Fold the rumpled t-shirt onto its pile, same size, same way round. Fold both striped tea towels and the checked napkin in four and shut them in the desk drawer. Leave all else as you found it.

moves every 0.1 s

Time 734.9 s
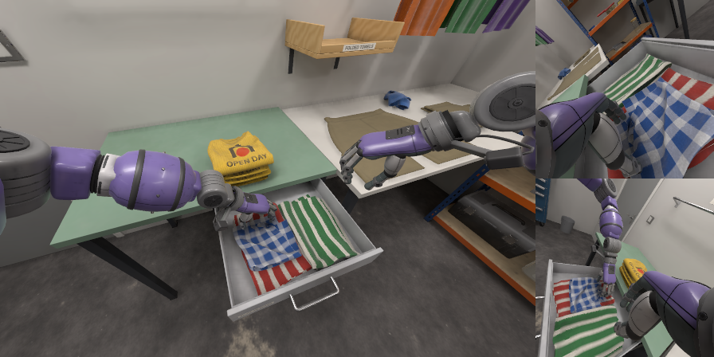C545 R549570314492600504410491542027t515526624i521568625m504568625r488569621e620537247 L491628323498600505406500467075t515499624i521408625m504408625r488408621e413539287 E500545

L500510500
L500508500
L500506500
hold
L500501500
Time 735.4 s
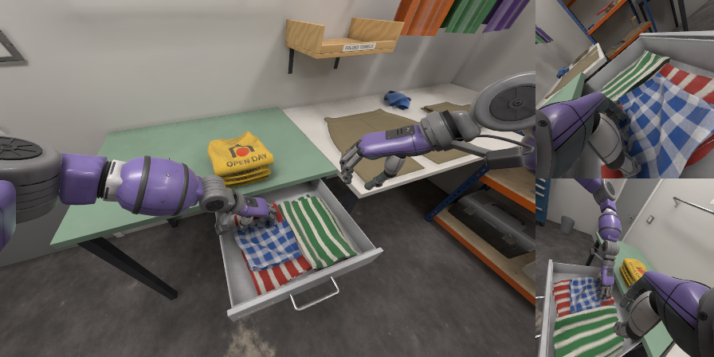C545 R549570314492600504410491542027t515526624i521568625m504568625r488569621e620537247 L491631323498600505406500466075t515499624i521408625m504408625r488408621e414541287 E500545

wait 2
L499500499t500493501i500505500m500505500r500505500
L498500499
L497500499i500505500m500505500r500505500
L497500499t500496500i500505500m500505500r500505500
L497500499i500505500m500505500r500505500
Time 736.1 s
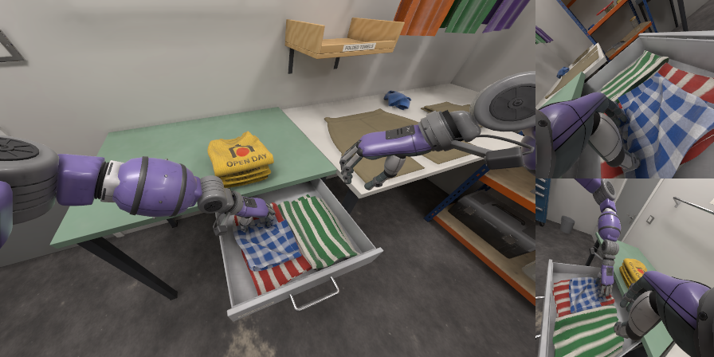C545 R549570314492600504410491542027t515526624i521568625m504568625r488569621e620537247 L490631323498600505406500467063t515492625i521414625m504414625r488414621e413541286 E500545

L497500499t500498500i500505500m500505500r500505500
L497500499t500497500i500505500m500505500r500505500
L497500499t500497500i500505500m500505500r500505500
L497500499t500497500i500505500m500505500r500505500
L497500499t500496500i500505500m500505500r500505500
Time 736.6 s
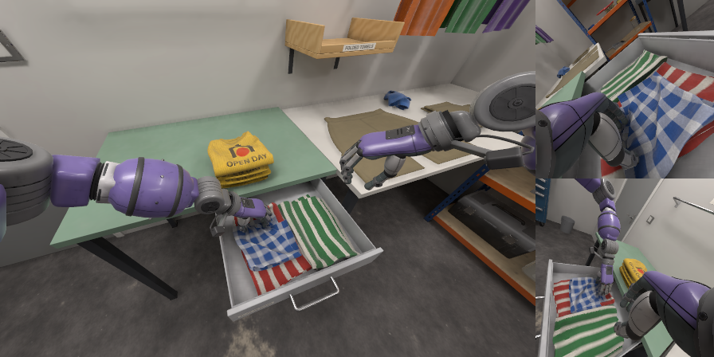C545 R549570314492600504410491542027t515526624i521568625m504568625r488569621e620537247 L488631322498600505406500466051t515488625i521422625m504422625r488422621e412541286 E500545

L498500499t500496500i500505500m500505500r500505500
L498500499t500496500i500505500m500505500r500505500e499495500
L497500499t500495500i500505500m500505500r500505500
L497500499t500495500i500505500m500505500r500505500
L497501499t500495500i500505500m500505500r500505500
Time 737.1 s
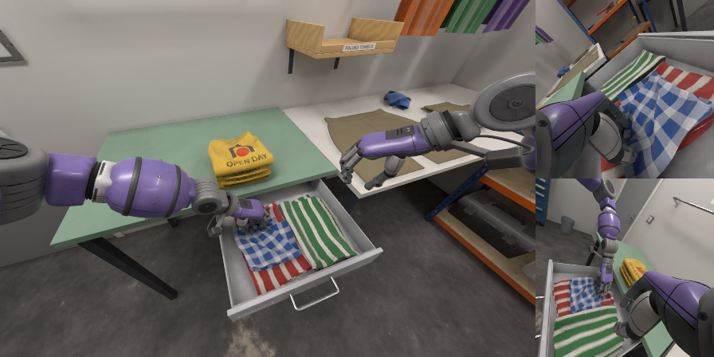C545 R549570314492600504410491542027t515526624i521568625m504568625r488569621e620537247 L487631322498600505406500466037t515481625i521429625m504430625r488429621e411540285 E500545

L497500499t500495500i500505500m500505500r500505500
L497500499t500495500i500505500m500505500r500505500
L497500499t500494500i500505500m500505500r500505500
L497500499t500494500i500505500m500505500r500505500
L497500499t500494500i500505500m500505500r500505500
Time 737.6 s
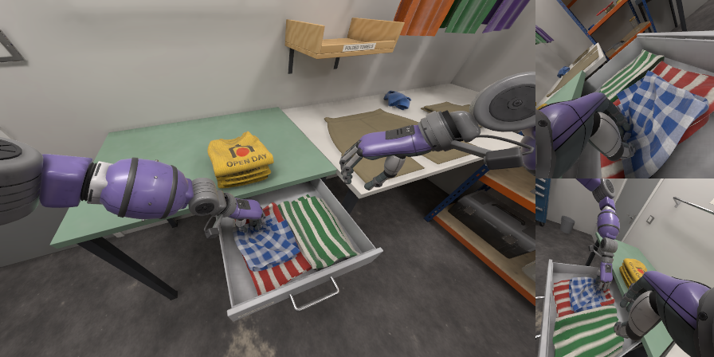C545 R549570314492600504410491542027t515526624i521568625m504568625r488569621e620537247 L485631321498600505406500466024t515475625i521436626m504436625r488436622e410540285 E500545

L497501499t500494500i500506500m500505500r500505500
L497501499t500494500i500506500m500505500r500505500
L498500499t500494500i500506500m500506500r500505500
L498500499t500494500i500506500m500506500r500505500
L497500499t500494500i500507500m500506500r500505500
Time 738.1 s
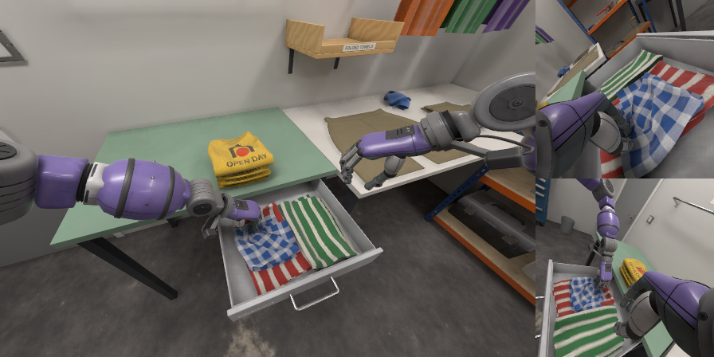C545 R549570314492600504410491542027t515526624i521568625m504568625r488569621e620537247 L484631321498600505406500466007t515466625i521443626m504445626r488444622e409539284 E500545

L497500499t500493499i500507499m500506499r500505500
Lt500493500i500508498m500506500r500505500
Lt500493500i500507498r500505500
Lt500493500r500504500
Li500502499m500502499
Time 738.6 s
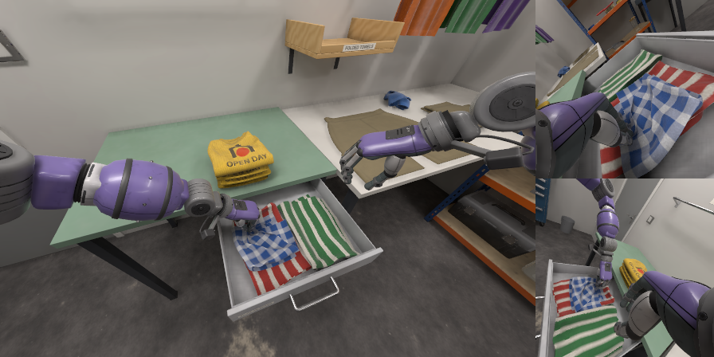C545 R549570314492600504410491542027t515526624i521568625m504568625r488569621e620537247 L483631321498600505406500466000t515459626i522451625m504452626r488452622e408539284 E500545

Lt501482494i498510496m501505497
Lt504468486i497517492m501509495
Lt506460479i497521489m501511493
hold
hold
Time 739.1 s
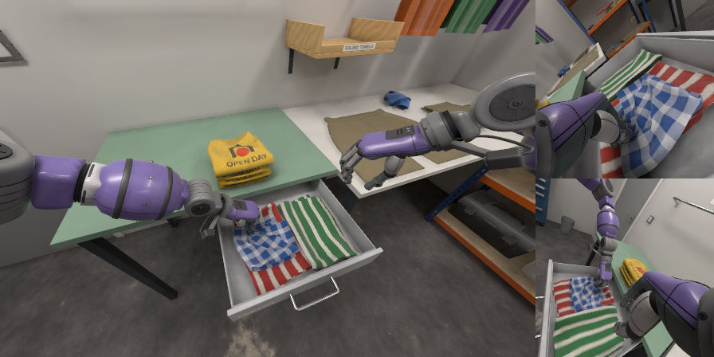C545 R549570314492600504410491542027t515526624i521568625m504568625r488569621e620537247 L483631321498600505406500466000t513453624i522452625m505452626r488453622e408539284 E500545

Lt506466481
hold
L500498499
L500495499
L501492499
L501490499
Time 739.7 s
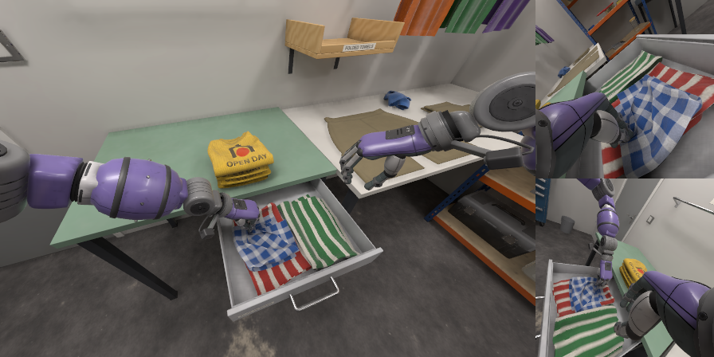C545 R549570314492600504410491542027t515526624i521568625m504568625r488569621e620537247 L483629320498600505406500467000t514453624i522452625m506451626r488453622e407538283 E500545

L502489499
L502489499t506466482
L501488499
L501488498
L502489498t501504500i499498500m498499499r500496500
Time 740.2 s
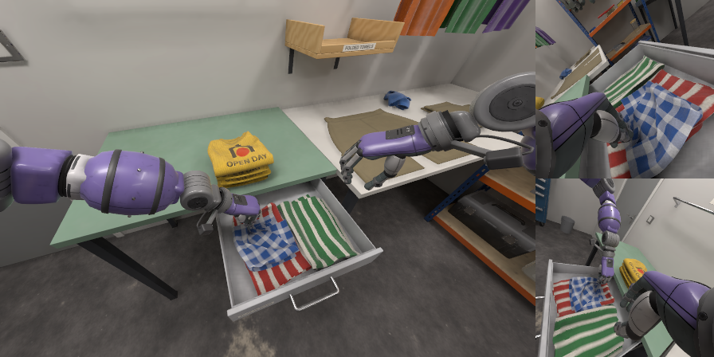C545 R549570314492600504410491542027t515526624i521568625m504568625r488569621e620537247 L484623319498600505406500467000t514453624i522452625m506451626r488453622e406535283 E500545

L502489499
L502491499m499499499
L501494499t502491496i499505498m500502498
Lt502488495i500507497
L500499500t502495498i500503499m500501500
